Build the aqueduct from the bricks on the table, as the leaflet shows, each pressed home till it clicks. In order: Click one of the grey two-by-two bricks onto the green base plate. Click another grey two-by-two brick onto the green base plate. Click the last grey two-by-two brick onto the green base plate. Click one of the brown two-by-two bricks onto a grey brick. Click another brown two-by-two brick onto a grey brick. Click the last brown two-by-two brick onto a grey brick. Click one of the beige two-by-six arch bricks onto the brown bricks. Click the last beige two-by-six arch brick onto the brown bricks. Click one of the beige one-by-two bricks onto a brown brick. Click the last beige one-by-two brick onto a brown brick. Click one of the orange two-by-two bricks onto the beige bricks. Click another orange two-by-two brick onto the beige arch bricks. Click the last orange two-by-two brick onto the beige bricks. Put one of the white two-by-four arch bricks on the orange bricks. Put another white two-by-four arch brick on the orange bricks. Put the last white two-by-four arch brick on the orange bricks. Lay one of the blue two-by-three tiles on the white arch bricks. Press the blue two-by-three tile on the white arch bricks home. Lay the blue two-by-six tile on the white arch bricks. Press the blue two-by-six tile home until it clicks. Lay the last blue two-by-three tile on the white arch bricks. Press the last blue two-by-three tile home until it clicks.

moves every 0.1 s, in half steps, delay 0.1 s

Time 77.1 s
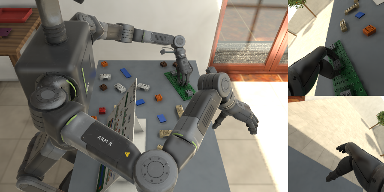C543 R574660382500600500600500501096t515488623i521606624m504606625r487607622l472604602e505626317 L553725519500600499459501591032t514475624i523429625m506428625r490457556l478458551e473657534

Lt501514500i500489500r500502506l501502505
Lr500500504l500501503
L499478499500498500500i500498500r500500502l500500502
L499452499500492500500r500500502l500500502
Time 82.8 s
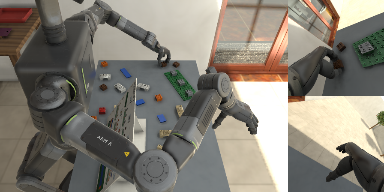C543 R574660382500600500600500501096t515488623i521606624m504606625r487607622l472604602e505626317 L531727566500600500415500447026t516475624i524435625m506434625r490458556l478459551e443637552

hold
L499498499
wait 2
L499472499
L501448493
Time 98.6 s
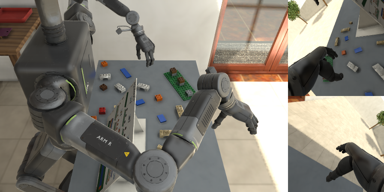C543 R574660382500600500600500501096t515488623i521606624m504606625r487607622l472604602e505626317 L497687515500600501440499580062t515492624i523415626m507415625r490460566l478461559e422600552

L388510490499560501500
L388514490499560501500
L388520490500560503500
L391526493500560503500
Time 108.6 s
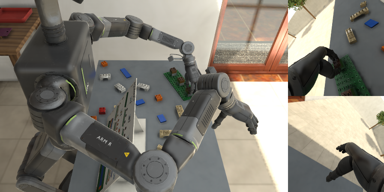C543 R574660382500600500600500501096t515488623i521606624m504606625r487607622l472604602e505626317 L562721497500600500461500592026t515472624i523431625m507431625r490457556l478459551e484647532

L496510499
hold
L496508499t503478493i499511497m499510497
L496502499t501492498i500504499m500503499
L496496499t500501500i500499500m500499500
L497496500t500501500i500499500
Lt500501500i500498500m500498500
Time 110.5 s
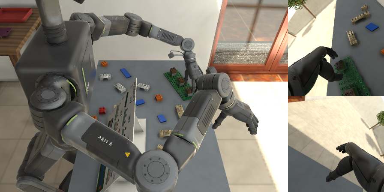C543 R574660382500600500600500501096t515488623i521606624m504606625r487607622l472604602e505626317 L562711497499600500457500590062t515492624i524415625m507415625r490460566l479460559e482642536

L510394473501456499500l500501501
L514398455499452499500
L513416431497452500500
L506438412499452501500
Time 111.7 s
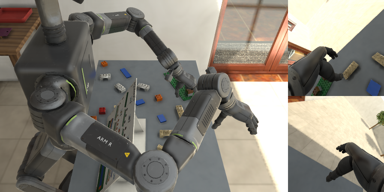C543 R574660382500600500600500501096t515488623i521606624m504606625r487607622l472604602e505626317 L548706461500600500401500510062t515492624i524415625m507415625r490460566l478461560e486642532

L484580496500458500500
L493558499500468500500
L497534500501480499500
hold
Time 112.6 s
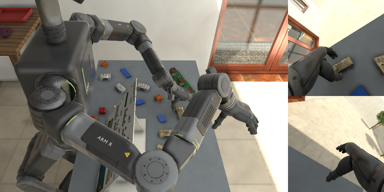C543 R574660382500600500600500501096t515488623i521606624m504606625r487607622l472604602e505626317 L546720461500600500401500485061t515491624i524415625m507415625r490460566l478461560e487652526

L497528500500502500500t501494500i500503500m500502500r500500499l501499499
L499526499t501484498i499507499m499506498r500500497l501499498e501506496
L497518500t500498500i500503500m500504500r501500500l501500500
Lt500496500i500505500m500504500r500500501
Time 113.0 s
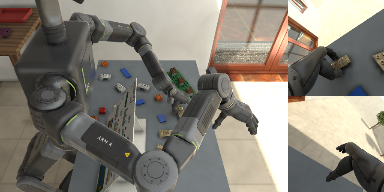C543 R574661382500600500600500501096t515488623i521606624m504606625r487607622l472604602e505626317 L546726461500600500401500486036t515476623i523425625m506425624r490460565l479461558e487654525

Lt501487498i500509499m500509499r500500498l500500499
Lt500499500i500501500m500501500r499500500l500500501
Lt500506501i500498500m500498501r500500501l500500501
Lt499506501i500498500m500498501
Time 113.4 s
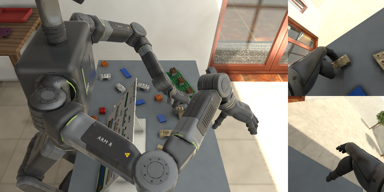C543 R574660382500600500600500501096t515488623i521606624m504606625r487607622l472604602e505626317 L546726461500600500401500486031t515474623i524428625m506428625r490460565l479461559e487654525

Lt501490498i500506499m500505499r500500499l500500499
Lt502476494i499512498m500512497r500500497l500500497
Lt500497500i500503500m500504500r500500501l500500501
Lt500496500m500502500r500500501l500500501
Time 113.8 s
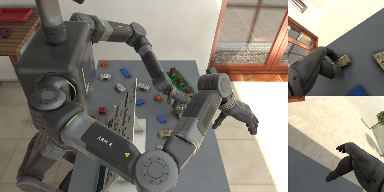C543 R574660382500600500600500501096t515488623i521606624m504606625r487607622l472604602e505626317 L546726461500600500401500486028t516473624i524430625m507430625r490460564l479461558e487654525

Lt501484496i499508498m499508497r500499499l500499499
Lt503472490i498513497m499513495r500500497l501500497
L500500500t503472489i498514496r500500497l501499497
Lt502472489i498515496m500515495r500500497l501499498
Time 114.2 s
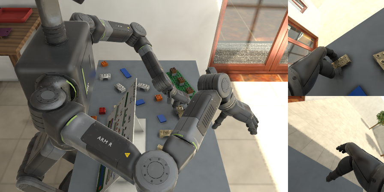C543 R574660382500600500600500501096t515488623i521606624m504606625r487607622l472604602e505626317 L546726461500600500401500486026t516471624i523430625m506431625r490460563l479461557e487654525

L499500499i499516496r500500497l500500498
Lr500500497l500500498
Lr500500497l500500498
hold
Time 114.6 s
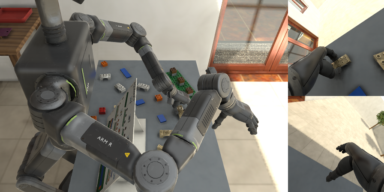C543 R574660382500600500600500501096t515488623i521606624m504606625r487607622l472604602e505626317 L546726461500600500401500486026t516472624i524431625m507431625r490460560l479460554e487654525

Lr500499498l501501499
Ll502502501
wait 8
L497474500
L499450504
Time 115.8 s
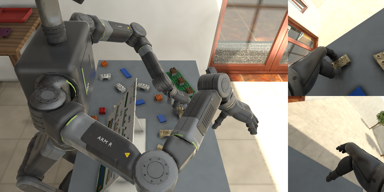C543 R574660382500600500600500501096t515488623i521606624m504606625r487607622l472604602e505626317 L546726461500600500401500486026t516472624i524431625m507431625r491459558l480462554e487654525

L507438530500496500500
L511446557499492501500
L517458579499488501500e474460542
L521470592500488500500e472460542
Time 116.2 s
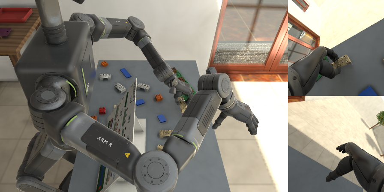C543 R574660382500600500600500501096t515488623i521606624m504606625r487607622l472604602e505626317 L548715468500600500402500483026t515472624i524431625m507431625r491459558l480462554e485649530

L522476596500488500500
L521482595501488501500
L522482596500486500500
L521484595500486500500
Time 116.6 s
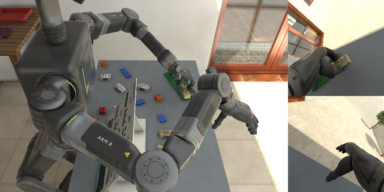C543 R574660382500600500600500501096t515488623i521606624m504606625r487607622l472604602e505626317 L553710492499600500404499472026t515472624i524431625m507431625r491459558l480462554e476640540

L517490585501488499500
L517498574501488499500
L510514547500490500500e496494504
L504522521500494500500
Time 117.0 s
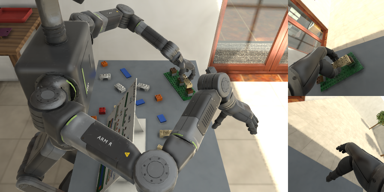C543 R574660382500600500600500501096t515488623i521606624m504606625r487607622l472604602e505626317 L556710506500600500406500465026t515472624i524431625m507431625r491459558l480462554e472638543

L500514506
L497504500
L499498499
hold
hold
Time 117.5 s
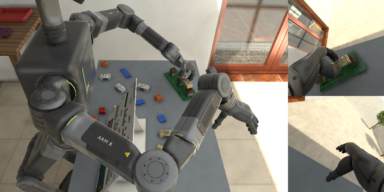C543 R574660382500600500600500501096t515488623i521606624m504606625r487607622l472604602e505626317 L557713508500600500407499463026t515472624i524431625m507431625r491459558l480462554e473639543

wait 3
L496498499501496499500
L496500499501494496500
hold
hold
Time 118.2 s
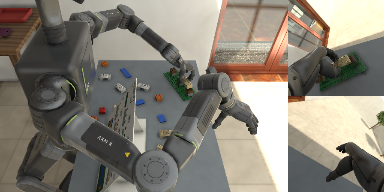C543 R574660382500600500600500501096t515488623i521606624m504606625r487607622l472604602e505626317 L557713508501600500408501461026t515472624i524431625m507431625r491459558l480462554e473639543

L499500499
L499502499
L497506500
L497510500
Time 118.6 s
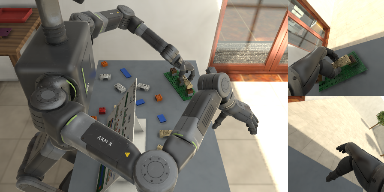C543 R574660382500600500600500501096t515488623i521606624m504606625r487607622l472604602e505626317 L557714508501600500408501461026t515472624i524431625m507431625r491459558l480462554e473640543

L499512499
L497514500
hold
L497510500
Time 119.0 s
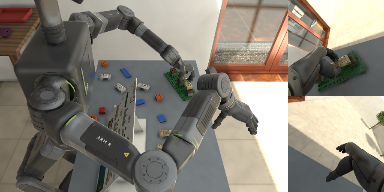C543 R574660382500600500600500501096t515488623i521606624m504606625r487607622l472604602e505626317 L557715508502600500408502461026t515472624i524431625m507431625r491459558l480462554e473640542

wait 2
L497502500t501485496i499508498m500508498l499500500
L497496500t500501500i500501500m500501500l500500501
Li500499500m500499500l501500500
Lt500501500i500498500m500498500l501500500
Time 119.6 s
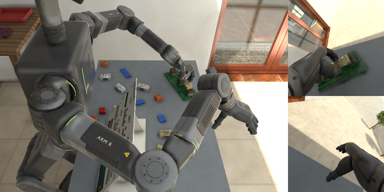C543 R574661382500600500600500501096t515488623i521606624m504606625r487607622l472604602e505626317 L557715508501600500408501461027t515473624i524431625m507431625r491459558l479462554e473640542

Lt500501500i500498500m500498500
Lt500502500i500497500m500497500
L499496499t500510500i500492500m500492500r500500502l500500502
L499496499t500514500i500487500m500487500r500501504l500500503
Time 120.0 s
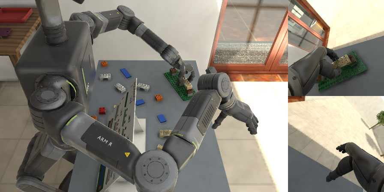C543 R574660382500600500600500501096t515488623i521606624m504606625r487607622l472604602e505626317 L557715508501600500408501461034t515476624i524428625m507427625r491459558l479462554e473640543

Lt500514500i500488500m499489500
L499494499i500494500
L497476494500504500500r499500502l500500501
L494452489500510500500l500500501
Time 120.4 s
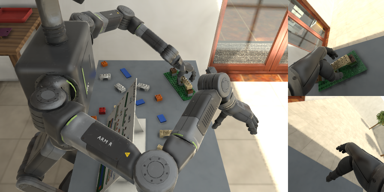C543 R574660382500600500600500501096t515488623i521606624m504606625r487607622l472604602e505626317 L557715508501600500408501461061t515491624i524415625m506415625r491460562l479462557e472639543

L485452459500528500500r500500502
L475468426500548500500r500500502l500499501
L466484407501560501500r500500502
L466492401500562500500r500500502l500499501e508492497
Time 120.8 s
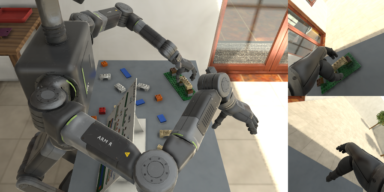C543 R574660382500600500600500501096t515488623i521606624m504606625r487607622l472604602e505626317 L553707497501600500401501485062t515492624i524415625m506415625r490460564l479462558e471637544

L465496399499562501500
L465496399499562501500
L465498399500562500500
L466498401500562500500
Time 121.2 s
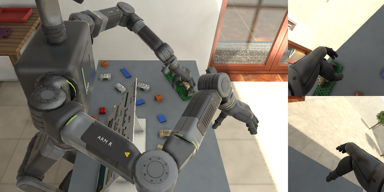C543 R574660382500600500600500501096t515488623i521606624m504606625r487607622l472604602e505626317 L547706479500600500403500525062t515492624i524415625m506415625r490460566l478461559e474636543

L465500402500562500500
L464500401499562501500e547496468
L465504402499562501500e552492462
L466506401500562500500e558494453
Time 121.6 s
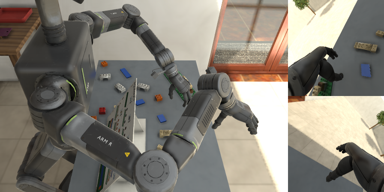C543 R574660382500600500600500501096t515488623i521606624m504606625r487607622l472604602e505626317 L539707455500600500428500570062t515492624i524415625m506415625r490460566l479461559e485636536

L466512404500562500500
L466518404500562500500
L471530416500562500500
L475542432500562500500
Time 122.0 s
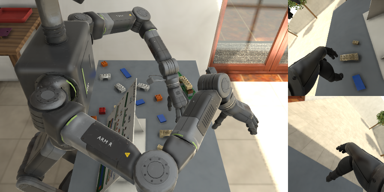C543 R574661382500600500600500501096t515488623i521606624m504606625r487607622l472604602e505626317 L534710437500600500461500592062t515492624i524415625m506415625r490460566l479461559e494636527

L485544459500552500500
L492540483500536500500
L494526497499522499500
L496510501
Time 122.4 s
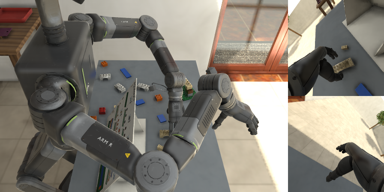C543 R574661382500600500600500501096t515488623i521606624m504606625r487607622l472604602e505626317 L531719427500600501497499600062t515492624i524415625m506415625r490460566l479461559e501642516

hold
hold
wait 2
L499498501
L500500503
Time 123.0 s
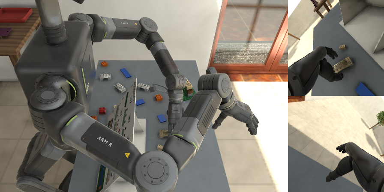C543 R574660382500600500600500501096t515488623i521606624m504606625r487607622l472604602e505626317 L530720428500600500501500600062t515492624i524415625m506415625r490460566l479461559e500643516

hold
hold
hold
L494510500500502500500t500494500i500505500m500505500
L493522499t500489500i500510500m500510500
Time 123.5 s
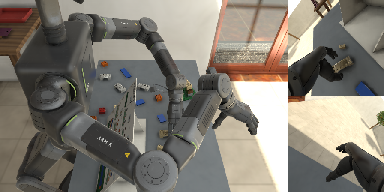C543 R574660382500600500600500501096t515488623i521606624m504606625r487607622l472604602e505626317 L531720428500600500501500600062t515492624i524415625m506415625r490460566l479461559e500643516

L493528499t500495500i499502500m500502500
L496524499t501486499i499506500m500506499r500500498l500500499
L497514500t500498500i500504500m500504500r500500501l500500501
Lt500498501r500500501
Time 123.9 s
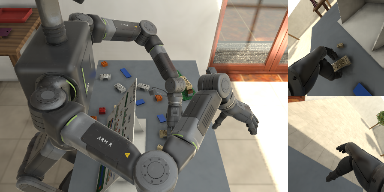C543 R574660382500600500600500501096t515488623i521606624m504606625r487607622l472604602e505626317 L530726428500600500502500600046t515482624i523421626m506421625r490460565l478461559e500647514

Lt500495499i500504499m500504499r500500501l501500500
Lt501482496i499509498m500508497r500500497l501500497
L499498501t500499500i500503500m500502500r499500500l501500500
Li500499501m500502502r500500501l500500501
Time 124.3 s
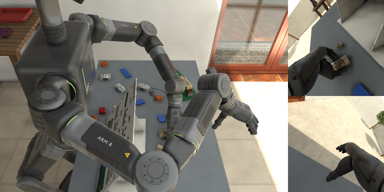C543 R574660382500600500600500501096t515488623i521606624m504606625r487607622l472604602e505626317 L530726427500600500502500600029t515473623i523429625m506428624r490460565l479461559e500647514

Lt500495499i500503500m500503500r500500501l500500501
Lt502479495i499510498m500509497r500500497l500500498
L500498500t503470490i498515496m500513495
Li498515496m500513495r500500497l501500497
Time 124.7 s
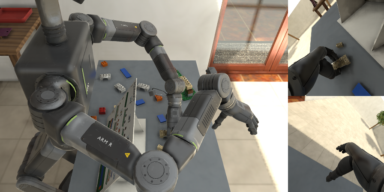C543 R574660382500600500600500501096t515488623i521606624m504606625r487607622l472604602e505626317 L530726428500600500502500600027t515473623i524430625m506430625r490460565l479461559e500647514

Lt502473490i498516495m499515494r500500497
Lm499515495l501499498
L497498500i499516496r500500497l500499498
Ll500500498
